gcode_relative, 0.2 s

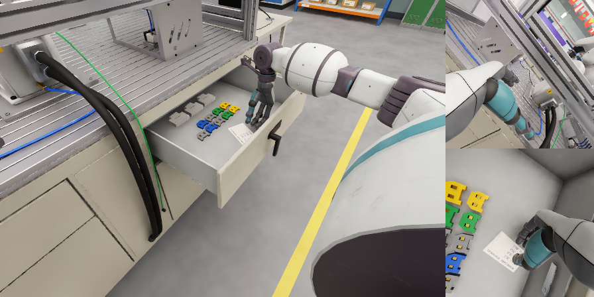R 565 -712 629, 3 69 -72, -25 -69 -68, 27, tips 21 33 153, 30 80 154, 6 81 154. L 674 -4 976, 61 -77 -19, -77 -63 9, 119, tips 21 13 152, 30 -130 154, 6 -130 154. Camera 237 -65 1192, 42 -57 -71, -81 -59 0

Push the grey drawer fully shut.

T1 G91 G1 X-1.6 Y-5.7 Z5.1 A0.0 B0.0 C0.0 S28.0
T1 M100 (thumb) -0.1 2.7 0.0
